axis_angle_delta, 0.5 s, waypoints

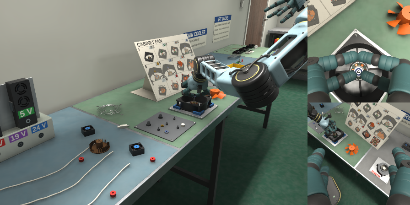R 433 -146 387, 50 63 -60, 82 -56 9, 112, tips 19 -66 131, 19 66 131, -19 66 131, -19 -66 131. L 517 261 64, 54 -35 -77, -55 -84 -1, 0, tips 19 5 109, 19 -8 109, -19 -11 109, -19 11 109. Base. Camera -218 1015 462, 74 -54 -39, -59 -81 0

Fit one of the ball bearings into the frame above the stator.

right position: 0.0 0.0 0.0; rotation: -0.98 -0.17 -0.02 0.4
left position: 0.0 0.0 -2.6; gripper: 0.1; thumb: 0.0 -0.1 -0.1; index: 0.0 0.2 -0.1; middle: 0.0 0.3 -0.2; ring: 0.0 -0.3 -0.2
base: 0.0 0.1 0.0
